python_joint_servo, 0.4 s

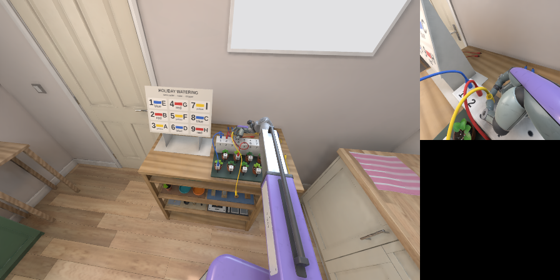R joints -8 89 260 49 -78 -15, 769 282 1041, -49 52 -70, 81 57 -14, 0, tips 18 38 103, 19 59 104, 7 32 70, -8 29 63, -17 31 56. Torso joints 700. Base. Head 18 43. Camera 35 198 1686, 70 23 -68, 31 -95 0
arm.servo_j([-0.140, 1.552, 0.260, 0.862, -1.359, -0.258])
arm.gripper.move(0.000)
arm.move_thumb(0.018, 0.038, 0.103)
arm.move_index(0.019, 0.059, 0.104)
arm.move_middle(0.007, 0.032, 0.070)
arm.move_ring(-0.008, 0.029, 0.063)
arm.move_little(-0.017, 0.031, 0.056)
torso.move(0.700)
base.move(0.000, 0.000, 0.000)
head.move(0.320, 0.744)

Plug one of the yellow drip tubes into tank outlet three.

arm.servo_j([-0.140, 1.545, 0.260, 0.861, -1.356, -0.262])
arm.move_thumb(0.023, 0.064, 0.081)
arm.move_index(0.024, 0.036, 0.086)
arm.move_ring(-0.008, 0.029, 0.062)
arm.move_little(-0.016, 0.031, 0.057)
